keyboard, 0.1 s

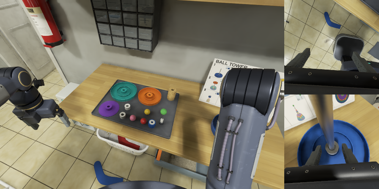R 515 613 370, 51 74 44, 65 0 -76, 52. L -355 441 272, 0 100 0, 100 0 10, 110. Base. Head 0 45. Camera 691, 0 71 71, 100 0 0

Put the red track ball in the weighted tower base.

R> a16 r12 s4 q2
